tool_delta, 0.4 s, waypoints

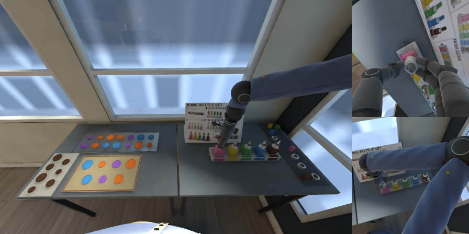R 273 595 427, 1 100 1, 51 -2 86, 24, tips 0 -24 176, 15 22 177, -15 23 177. Base. Camera 1527, 0 66 75, 100 0 0

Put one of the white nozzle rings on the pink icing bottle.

R502501501500498560485t500523491i500482494m500481493 B500500500
